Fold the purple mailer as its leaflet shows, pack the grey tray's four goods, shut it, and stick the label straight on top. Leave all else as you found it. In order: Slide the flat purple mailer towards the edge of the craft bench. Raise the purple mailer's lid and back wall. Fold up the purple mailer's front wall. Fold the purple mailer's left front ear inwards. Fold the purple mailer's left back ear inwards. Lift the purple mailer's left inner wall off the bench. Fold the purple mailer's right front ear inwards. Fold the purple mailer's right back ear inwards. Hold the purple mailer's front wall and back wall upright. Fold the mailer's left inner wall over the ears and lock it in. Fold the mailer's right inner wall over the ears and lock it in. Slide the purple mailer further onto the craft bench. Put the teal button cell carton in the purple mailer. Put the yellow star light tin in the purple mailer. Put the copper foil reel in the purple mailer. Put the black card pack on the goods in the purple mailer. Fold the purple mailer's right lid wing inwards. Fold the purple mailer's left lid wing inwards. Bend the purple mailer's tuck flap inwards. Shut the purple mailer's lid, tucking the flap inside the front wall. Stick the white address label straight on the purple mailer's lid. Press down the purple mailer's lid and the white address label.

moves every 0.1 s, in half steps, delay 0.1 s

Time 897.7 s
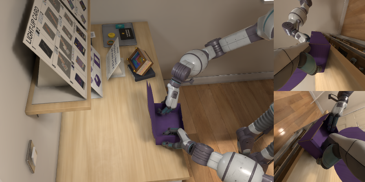C545 R538809520454586520493519402004t518543652i528567652m506568652e629776620 L540808462423561520488517402007t518451653i530423653m506423654e672767370

R498510499482490497500
R497512500481490496500
R497512500481490496500e523504517
R498512499480490497500
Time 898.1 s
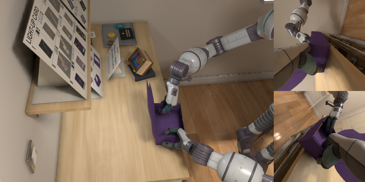C545 R538809520454588507500508400003t518545652i528568652m506569652e632775624 L540808462423561520488517402007t518451653i530423653m506423654e672767370

R498514499480490497500m501494497
R497514498482490497500
R497514498488494496500
hold
